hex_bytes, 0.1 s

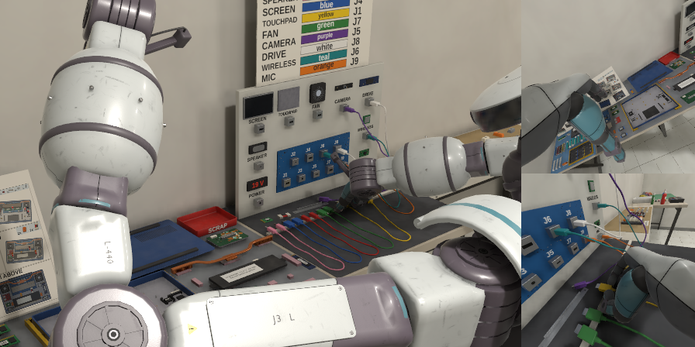R 251 881 1925, -42 81 41, 70 0 72, 3, tips 24 41 132, 27 74 135, 9 54 88. L -241 405 1096, 0 100 0, 63 0 -78, 119, tips 21 14 152, 30 -130 154, 6 -130 154. Base. Camera 887, 1 38 93, 100 -1 0

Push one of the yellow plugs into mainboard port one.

8088007F3800800800FFF8008008008008008008008007F2800800800800800800000800800800800800800800800800800800800
